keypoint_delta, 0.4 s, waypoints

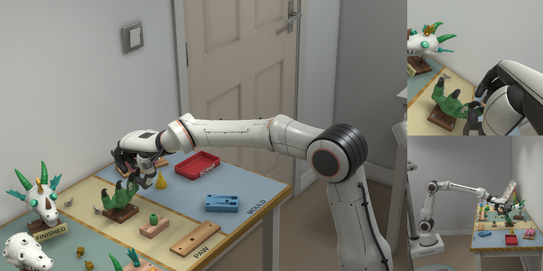R -242 893 1448, -24 94 23, -72 -33 61, 17, tips 24 40 155, 25 94 157, 9 61 106, -14 57 94, -30 56 85. Camera 1810, -2 47 88, 100 4 0

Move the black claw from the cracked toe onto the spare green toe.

R499501499494497508510503495t500507500i500493500m500500500r500500500l500500500
